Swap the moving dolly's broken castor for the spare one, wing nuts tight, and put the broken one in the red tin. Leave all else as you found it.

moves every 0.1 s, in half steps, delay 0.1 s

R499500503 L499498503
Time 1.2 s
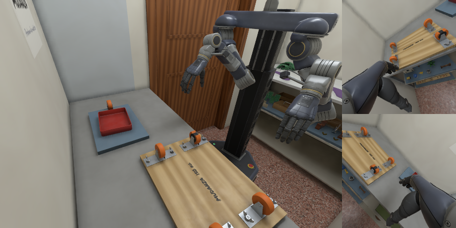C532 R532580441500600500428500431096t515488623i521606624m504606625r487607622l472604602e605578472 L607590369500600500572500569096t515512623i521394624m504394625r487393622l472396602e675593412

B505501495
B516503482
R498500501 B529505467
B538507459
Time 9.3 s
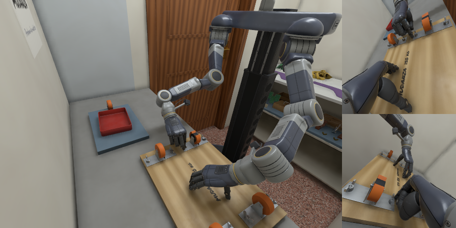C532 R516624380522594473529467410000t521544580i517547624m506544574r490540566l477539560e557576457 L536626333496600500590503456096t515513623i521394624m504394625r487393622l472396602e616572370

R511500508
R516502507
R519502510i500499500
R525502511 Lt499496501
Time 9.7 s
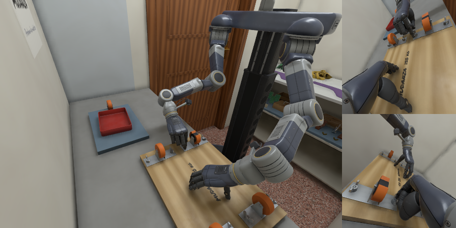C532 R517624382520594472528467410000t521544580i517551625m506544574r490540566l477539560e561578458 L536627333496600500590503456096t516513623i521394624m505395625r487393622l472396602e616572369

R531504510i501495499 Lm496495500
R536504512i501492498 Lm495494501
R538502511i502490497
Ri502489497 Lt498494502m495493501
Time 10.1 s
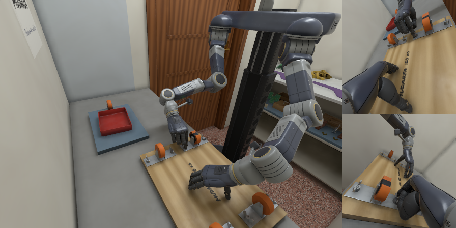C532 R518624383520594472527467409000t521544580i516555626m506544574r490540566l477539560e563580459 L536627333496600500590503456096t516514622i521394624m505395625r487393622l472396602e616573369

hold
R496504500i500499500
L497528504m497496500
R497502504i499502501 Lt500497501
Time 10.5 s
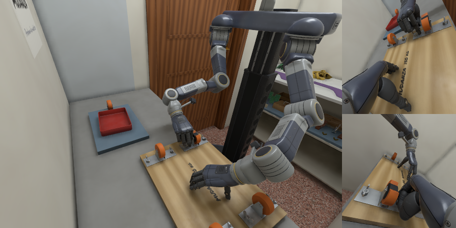C532 R523624384521594473529467410000t521544580i518545623m506544574r490540566l477539560e565580459 L537626333497600500590503456096t514511623i521394624m503393626r487393622l472396602e616572370

R495500516i499503501 Lt500497501
R490500526i499503501 Lt501497501
R475500525
R462502514i500501500 Lt501498501
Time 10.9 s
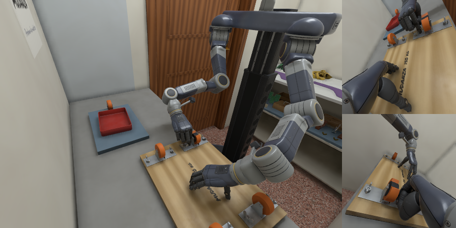C532 R521624388521594473529467410000t521544580i517548625m506544574r490540566l477539560e565582461 L537626333497600500590503456096t514512623i521394624m503393625r487393622l472396602e616572370

R460502497 Lm497496500
R464500481
R474500469i500499500 Lm497495500
R484500463i500498500
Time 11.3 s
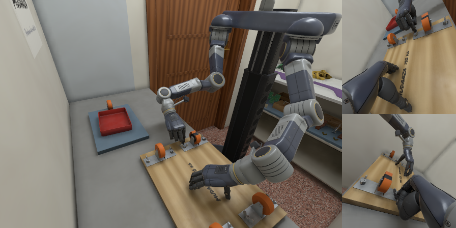C532 R514624388522594473529467410000t521544580i517548624m506544574r490540566l477539560e558579459 L536627333496600500590503456096t515512623i521394624m504394625r487393622l472396602e616572369

R500500463
R513500470500502500500i499504502e506488490
R526500485e526498493
R535502501i499506502
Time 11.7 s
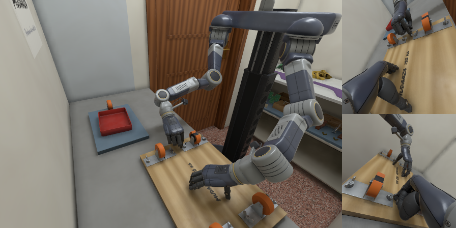C532 R514624380522594473528468410000t521544580i518544623m506544574r490540566l477539560e556575457 L536627333497600500590503456096t515513623i521394624m504394625r487393622l472396602e616572370

R534502520i499505502 Lm497494500
R530502534
R517504539i499503501
R499504539i500501500
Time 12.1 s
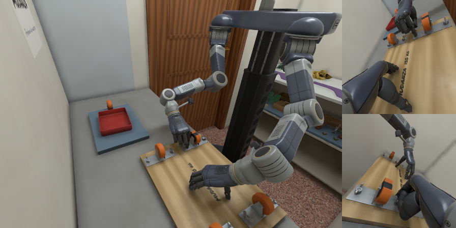C532 R521624385521594473528467410000t521544580i516553626m506544574r490540566l477539560e565580459 L536627333497600500590503456096t515512623i521394624m504394625r487393622l472396602e616572370

R482502529i501497499
R469502515i501495499 Lt501497501
R461500496i500497499
R463500482i500498499 Lm497495501
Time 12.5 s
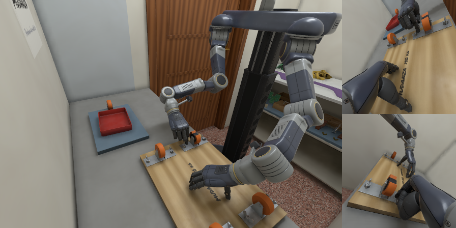C532 R517624389522594473528468410000t521544580i517550625m506544574r490540566l477539560e561580460 L537627333497600500590503456096t515512623i521394624m504393625r487393622l472396602e616572370

R471500468i500499500
R480500461
R497500463i499503501
R514500472
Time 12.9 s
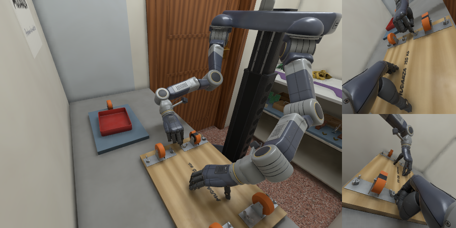C532 R513624384522594473528468410000t521544580i518544623m506544574r490540566l477539560e555577458 L536626333497600500590503456096t515512623i521394624m504394625r487393622l472396602e616572370

R528500484i499505502
R535500501i499505502 Lm496494500
R534502520i499504502e546518504
R527502533
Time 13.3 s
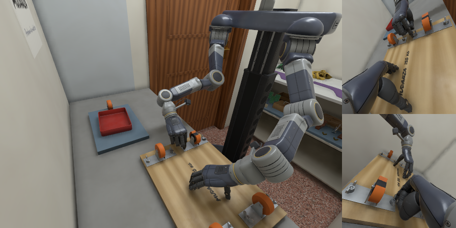C532 R518624381521594473528468410000t521544580i517548625m506544574r490540566l477539560e561578458 L536626333496600500590503456096t515513623i521394624m504394625r487393622l472396602e616572370

R515502540
R498502538i500499500
R482502529i500499500
R469502515i500498499
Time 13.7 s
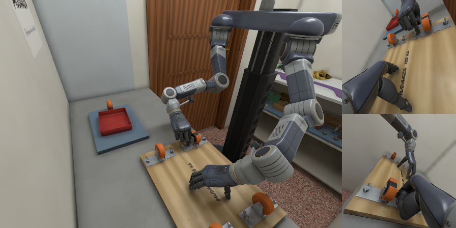C532 R521624388521594473528468410000t521544580i516553626m506544574r490540566l477539560e565581460 L537627333497600500590503456096t515512623i521394624m504393625r487393622l472396602e616572369

R463502495i500496499
R464502481i500496499
R470502471i500497499
R478500469i500497499 Lt501497501
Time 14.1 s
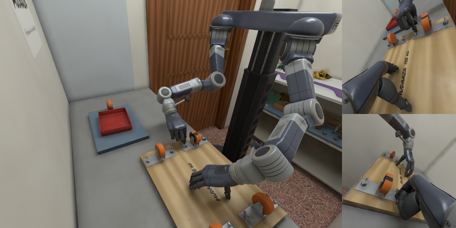C532 R515624387522594473528468410000t521544580i517547624m506544574r490540566l477539560e557578459 L537627333497600500590503456096t515512623i521394624m504393625r487393622l472396602e616572370

R491498475
R499500482i500499500
Ri499503501
Lm497494501
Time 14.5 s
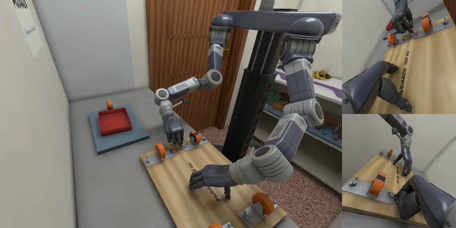C532 R513624383522594473528468410000t521544580i518541622m506544574r490540566l477539560e555576458 L537627333496600500590503456096t515512623i521394624m504394625r487393622l472396602e616572370

Ri499505502
Ri498509503 Lt501496501
R500500496i498510503
R504500486i499507502
